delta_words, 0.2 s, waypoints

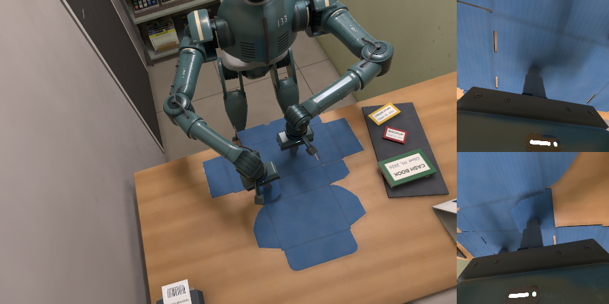R 11 945 387, 26 96 8, -93 27 -25, 0. L 108 956 516, 0 100 0, -96 0 -27, 0. Base. Camera 971, -11 87 48, 99 13 0

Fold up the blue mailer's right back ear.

R left 3 up 5 near 2 tipaway 0 open 1 L down 7 tipaway 0 B500500500
